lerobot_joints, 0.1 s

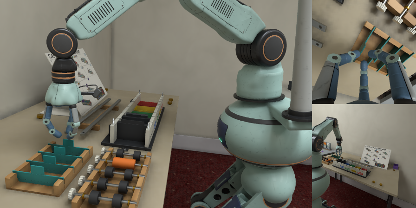R joints -25 49 74 -5 49 -62, 537 257 82, 1 0 -100, 1 100 0, 22, tips 0 -19 146, 17 10 146, -16 9 146. Torso joints 267. Base. Camera 222 853 368, 10 -96 -28, -99 -12 7
{"j1.pos": -24.7, "j2.pos": 48.6, "j3.pos": 74.3, "j4.pos": -5.1, "j5.pos": 49.4, "j6.pos": -61.9, "grip.pos": 15, "thumb_x.pos": 0.0, "thumb_y.pos": -19.2, "thumb_z.pos": 146.4, "index_x.pos": 16.9, "index_y.pos": 9.8, "index_z.pos": 146.1, "middle_x.pos": -15.6, "middle_y.pos": 9.0, "middle_z.pos": 146.2, "t1.pos": 267.1, "forward.pos": 0.0, "left.pos": 0.0, "turn_left.pos": 0.0}

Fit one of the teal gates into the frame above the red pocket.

{"j1.pos": -24.5, "j2.pos": 48.5, "j3.pos": 75.1, "j4.pos": -5.1, "j5.pos": 48.5, "j6.pos": -62.1, "grip.pos": 16, "thumb_x.pos": 0.0, "thumb_y.pos": -19.0, "thumb_z.pos": 146.3, "index_x.pos": 17.0, "index_y.pos": 9.8, "index_z.pos": 146.1, "middle_x.pos": -15.5, "middle_y.pos": 9.9, "middle_z.pos": 146.0, "t1.pos": 267.1, "forward.pos": 0.0, "left.pos": -0.2, "turn_left.pos": 0.0}
